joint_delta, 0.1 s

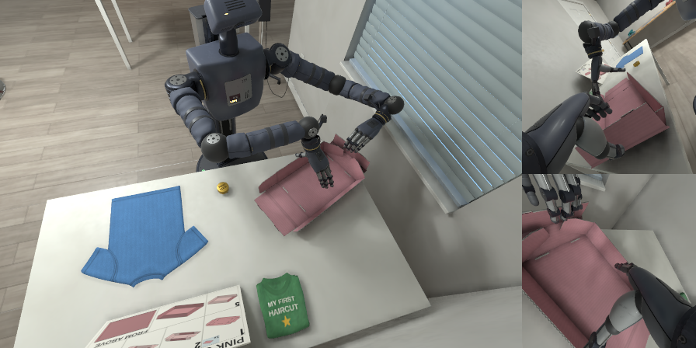R joints 94 7 -87 82 73 -80 56, 544 87 884, -21 -8 -98, 91 34 -22, 96, tips 22 -31 114, 25 133 108, 4 149 106, -16 135 107, -37 120 89. L joints 53 52 -28 75 117 -92 -66, 544 302 901, 4 -38 -92, -10 92 -38, 62, tips 15 -5 125, 21 -81 125, 4 -82 126, -12 -81 121, -28 -89 109. Torso joints 552. Base. Camera 856 -403 1677, -42 32 -85, 54 84 5

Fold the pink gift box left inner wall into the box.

R495497498541508462572500t500499499i500501499m499500500r500500500l500500500 L511505521450533463471490t500491500i500502500m501503500r500502500l500504500 B500500500
